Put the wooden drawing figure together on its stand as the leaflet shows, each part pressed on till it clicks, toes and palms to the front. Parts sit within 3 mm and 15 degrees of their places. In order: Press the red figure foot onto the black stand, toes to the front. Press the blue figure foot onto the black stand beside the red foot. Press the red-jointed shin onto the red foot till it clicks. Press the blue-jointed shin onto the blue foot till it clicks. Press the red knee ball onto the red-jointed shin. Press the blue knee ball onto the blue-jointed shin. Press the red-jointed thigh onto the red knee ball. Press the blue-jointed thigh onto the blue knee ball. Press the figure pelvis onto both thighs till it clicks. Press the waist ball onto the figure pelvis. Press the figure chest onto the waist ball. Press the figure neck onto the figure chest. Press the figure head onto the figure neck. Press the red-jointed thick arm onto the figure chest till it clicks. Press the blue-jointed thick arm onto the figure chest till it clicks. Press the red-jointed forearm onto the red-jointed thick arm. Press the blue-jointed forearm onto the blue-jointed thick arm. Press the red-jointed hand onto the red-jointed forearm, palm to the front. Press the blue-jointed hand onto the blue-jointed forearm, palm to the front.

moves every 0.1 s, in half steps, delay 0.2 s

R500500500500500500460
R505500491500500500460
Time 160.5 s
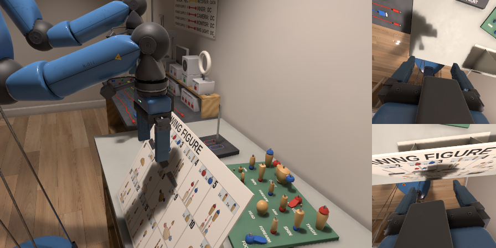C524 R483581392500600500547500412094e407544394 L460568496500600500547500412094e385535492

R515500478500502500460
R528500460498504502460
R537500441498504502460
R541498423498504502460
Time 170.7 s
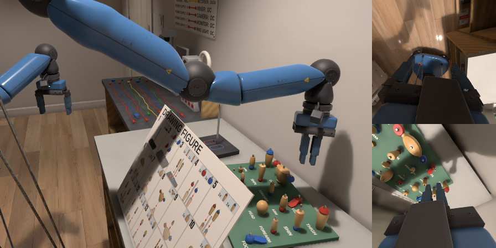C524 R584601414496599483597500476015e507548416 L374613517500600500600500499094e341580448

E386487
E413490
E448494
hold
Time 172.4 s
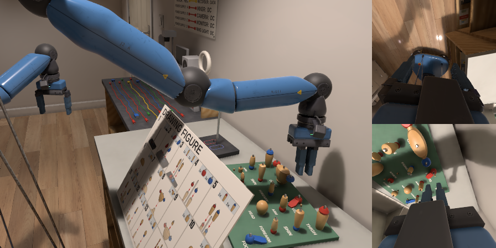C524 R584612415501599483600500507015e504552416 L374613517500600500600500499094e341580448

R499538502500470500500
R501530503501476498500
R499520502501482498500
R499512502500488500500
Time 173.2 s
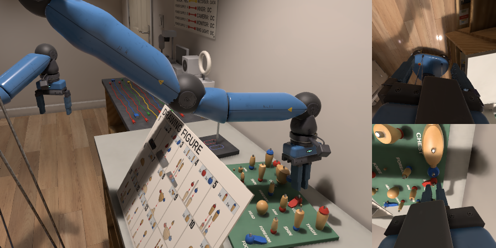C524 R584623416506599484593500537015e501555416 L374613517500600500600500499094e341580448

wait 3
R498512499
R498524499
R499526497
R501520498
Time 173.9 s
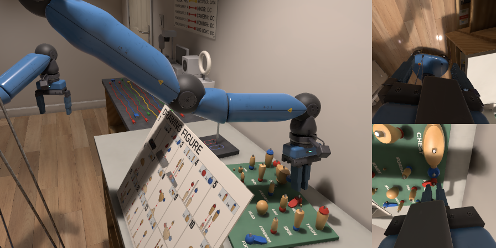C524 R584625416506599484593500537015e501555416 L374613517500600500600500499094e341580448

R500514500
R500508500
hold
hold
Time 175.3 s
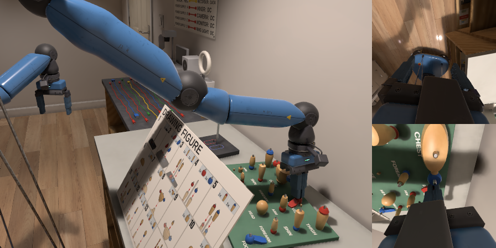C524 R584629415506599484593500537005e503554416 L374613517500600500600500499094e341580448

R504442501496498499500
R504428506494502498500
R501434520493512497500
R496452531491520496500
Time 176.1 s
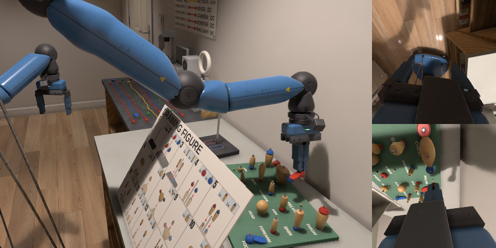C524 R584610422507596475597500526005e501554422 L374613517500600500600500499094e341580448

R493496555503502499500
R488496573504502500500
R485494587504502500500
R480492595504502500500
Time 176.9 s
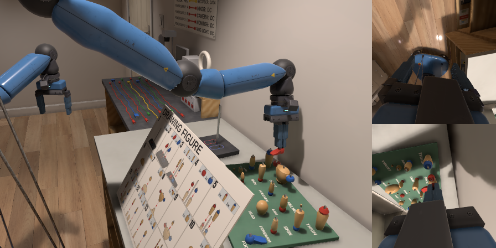C524 R577608455506597478598499522005e500550437 L374613517500600500600500499094e341580448

R461492594504502501500
R457492593504502501500
R454492589504502501500
R453492587502504501500
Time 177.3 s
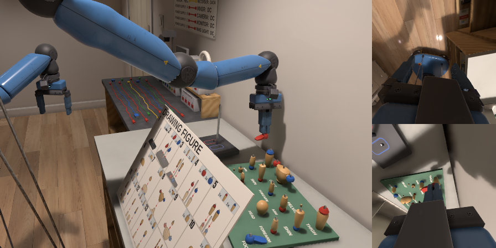C524 R568606477506598480598498520005e496548447 L374613517500600500600500499094e341580448

R449490585502504501500
R445490586504502501500
R442492582504502501500
R441492578
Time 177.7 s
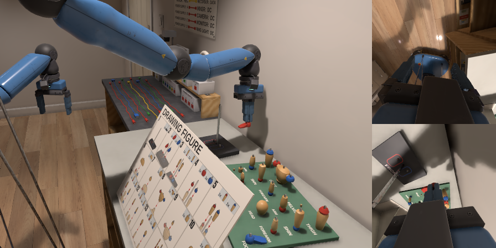C524 R557604496505598482598499518005e492545457 L374613517500600500600500499094e341580448

R442492570501502503500
R449492559
R459492544502502501500
R467496528500502500500
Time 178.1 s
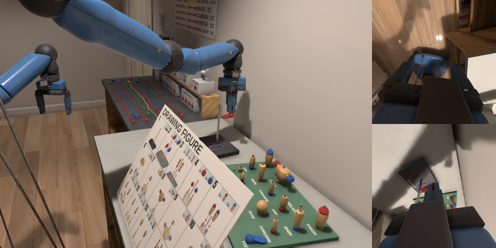C524 R545603512503598483599500516005e486542465 L374613517500600500600500499094e341580448

R476498501
R480500475
R470504451
R460510437
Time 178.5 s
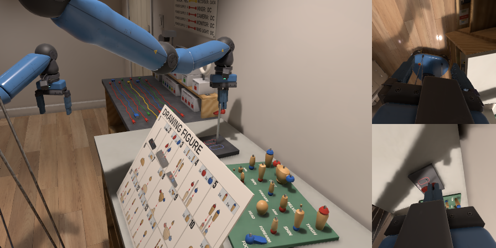C524 R539602513503598483599499515005e482548464 L374613517500600500600500499094e341580448

R467540446
R482570469
R492576488499500502500
R499564497
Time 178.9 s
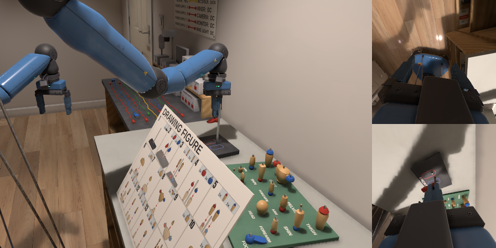C524 R532611502503598483599500515005e475563455 L374613516500600500600500499094e341580448

R500544500
R500526500
R498514499
R498508499
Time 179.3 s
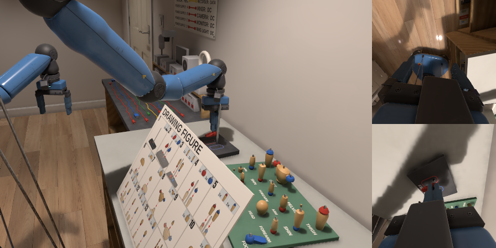C524 R532622502502598483599500515005e475563455 L374613517500600500600500499094e341580448

hold
hold
hold
hold
hold
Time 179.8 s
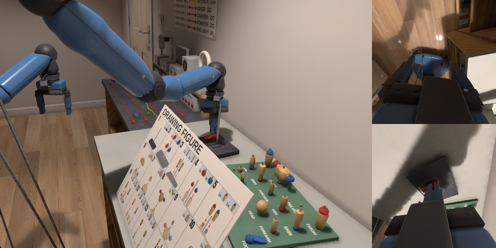C524 R532623502503598483599500515005e475564455 L374613517500600500600500499094e341580448

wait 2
R503504499500502500500
R503508499
R501510498502502501500
R500510500
R498510499
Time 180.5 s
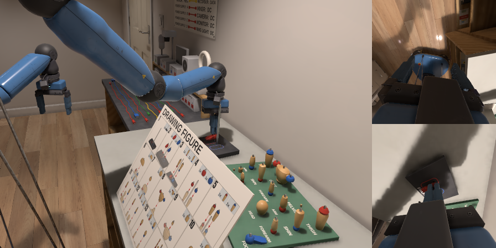C524 R532624502502599483599500514005e475563454 L374613517500600500600500499094e341580448

R498508499
R500508500
R500508500
R500508500
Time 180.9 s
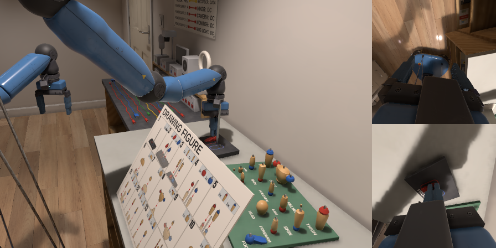C524 R532626502502599484599500514005e475563454 L374613517500600500600500499094e341580448

R500508500
R500510500
R500514500
R501516498
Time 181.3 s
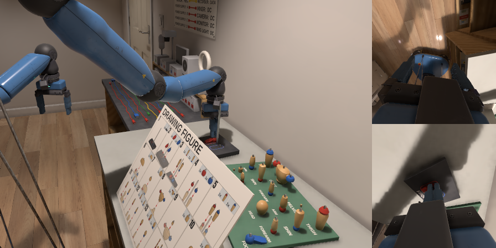C524 R532627502502599483599500514005e475563455 L374613516500600500600500499094e341580448

R501520498500500500500
R501522498
R502502501
hold
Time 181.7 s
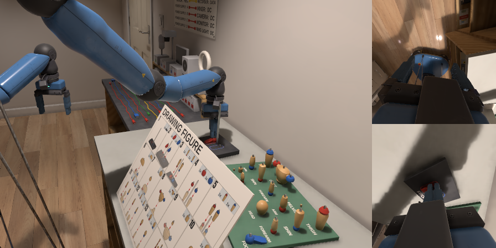C524 R532628502503599483599500514005e475562455 L374613516500600500600500499094e341580448

hold
hold
hold
hold
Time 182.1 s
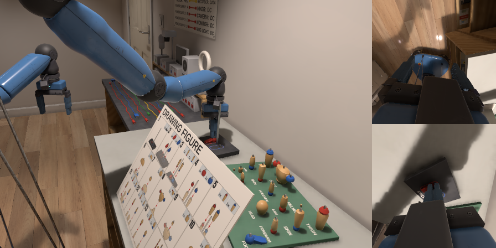C524 R532628502502599483599500514005e475563455 L374613517500600500600500499094e341580448

R501502498501500498510
hold
hold
hold
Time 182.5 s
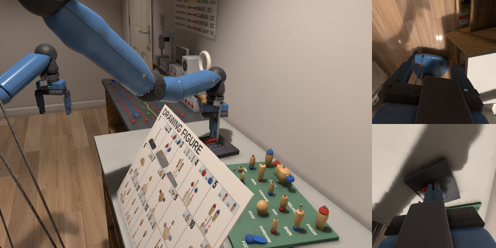C524 R532628502503599483599500514005e475564454 L374613517500600500600500499094e341580448

hold
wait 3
R500496500 L500496500
R500488500e502486501 L500488500e500488500
R500478500e502474501 L500478500e500476500
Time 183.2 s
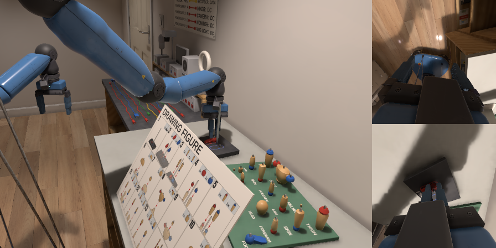C524 R532628502503599483599499514015e475564454 L374613517500600500600500499094e341580448

R500466500e502464501 L500466500e500466500
R498456499e500462500 L499456497e500460500
R500446500e500458500 L500446500e501456503
R501450498e500458500 L500450500e501458503
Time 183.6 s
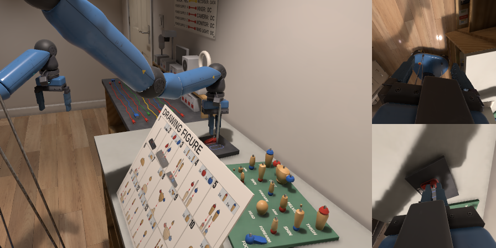C524 R532622502503599483599499514015e475557454 L374607517500600500600500499094e341573449

R501456498e500460500 L500458500e500460500
R500462500e500460500 L499464497e499462497
R500462500e500460500 L499462497e498460499
R500460500e500458500 L500460500e500460500
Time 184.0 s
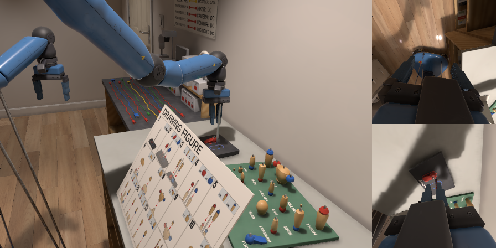C524 R532611502503599483599499514015e475548454 L374596517500600500600500499094e341563449

R498458499e500458500 L500458500e500458500
R500458500e500458500 L500458500e500458500
R500458500e500458500 L500460500e500460500
R500458500e500460500 L500458500e500460500
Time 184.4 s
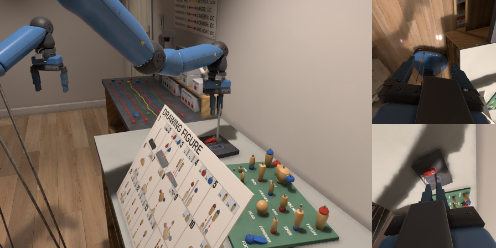C524 R532602502503599483599499514015e475538454 L374587517500600500600500499094e341554449

R500460500e500460500 L500460500e500460500
R500462500e500460500 L500460500e500460500
R500460500e500460500 L498460499e500460500
R498460499e500460500 L498460499e500460500
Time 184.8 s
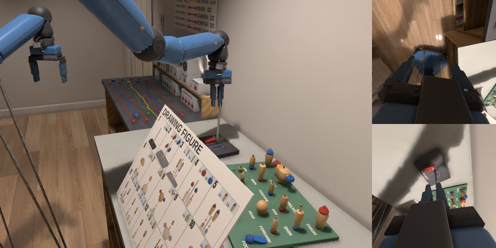C524 R532593502503599483599499514015e475529454 L374578517500600500600500499094e341545449

R498464499e500460500 L501464498e499460497
R500474500e502460501 L501474498e500462496
R501486498e502474501 L500486500e499478497
hold
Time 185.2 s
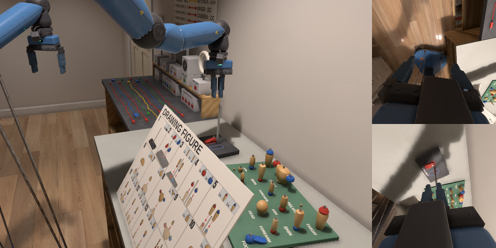C524 R532585502503599484599499514015e475520455 L374570517500600500600500499094e341536448

R500498500
L500498500
hold
hold
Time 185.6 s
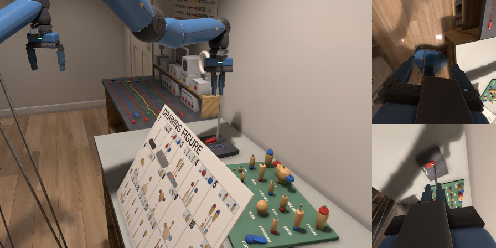C524 R532584502503599483599499514015e475519454 L374569517500600500600500499094e341536448

R500500485500502500500
R502504468499506502500
R504508446499508502500
R507510428500510500500
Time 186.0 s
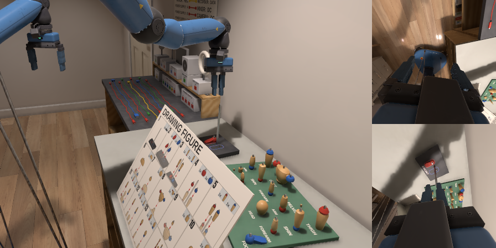C524 R532584499502599483599500512015e474521452 L374569517500600500600500499094e341536448

R509514413500514500500
R508514404500516500500
R507518400500516500500
R507520400500516500500
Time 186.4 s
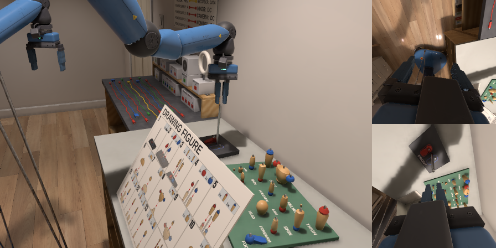C524 R534587480500599483600500502015e471530441 L374569517500600500600500499094e341536448

R508522402498514499500
R508524404498514499500
R510526405500516500500
R510530405500516500500
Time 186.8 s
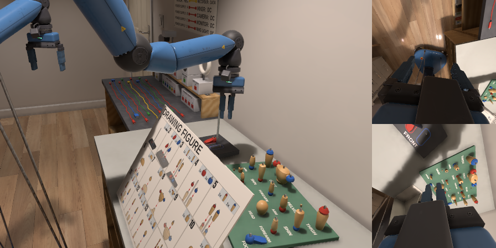C524 R536592459499599483600500490015e467536429 L374569517500600500600500499094e341536448

R508534404498514499500
R507536406497514501500
R507536406498514499500
R509534407500514500500
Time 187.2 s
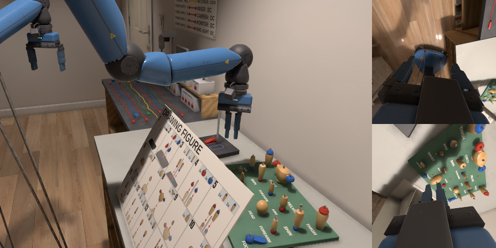C524 R538600438496599483598500479015e465539420 L374569517500600500600500499094e341536448

R507534406500516500500
R509534407498516499500
R509536407498514499500
R509534407500514500500
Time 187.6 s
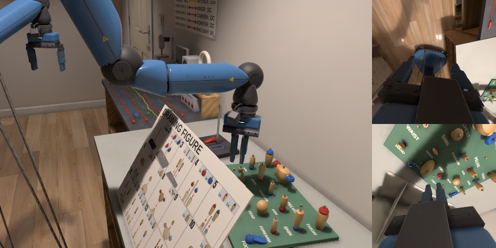C524 R539608417494599484594500467015e465539414 L374569517500600500600500499094e341536448

R509534407500514500500
R509534407498514499500
R507532412498514499500
R507528421498512499500
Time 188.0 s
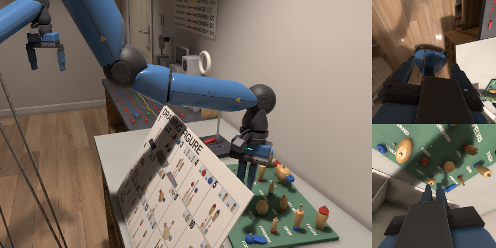C524 R541616396492598485590501457015e469538407 L374569517500600500600500499094e341536448

R506524436500510500500
R503516454500508500500
R503510471
R501506481498502499500
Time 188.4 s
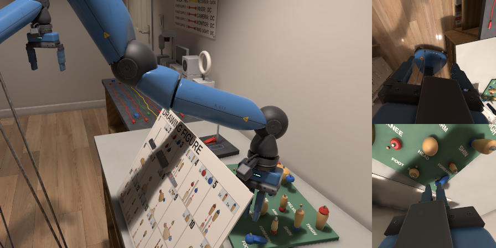C524 R543622381491598485587501450015e475534401 L374569517500600500600500499094e341536448

R501502487
R500502494500502500500
R501500496
hold
